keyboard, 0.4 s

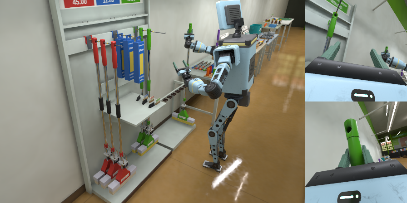R 436 441 2623, 20 -60 78, 97 0 -25, 34. L 232 584 1854, -38 -60 70, 88 -1 47, 92. Base. Camera 961, 0 46 89, 100 0 0

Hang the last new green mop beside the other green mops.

R> d46 r26 s34 q5 x34
